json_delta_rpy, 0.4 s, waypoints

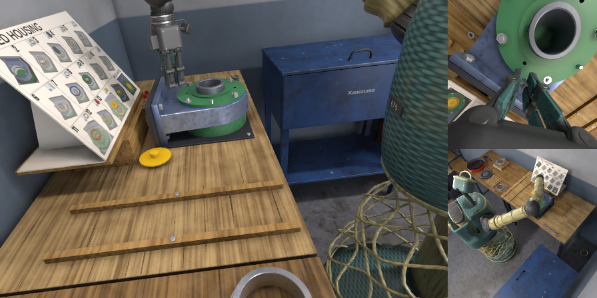R 731 -183 1013, 1 -1 -100, -58 81 -1, 13. Base. Camera 481 559 1266, 14 -82 -55, -99 -11 -9

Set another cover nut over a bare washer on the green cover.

{"arm": {"position": {"x": -41.6, "y": 44.7, "z": -11.2}, "rotation": {"roll": 0.4, "pitch": 0.4, "yaw": 5.1}, "grip": 0.08}}
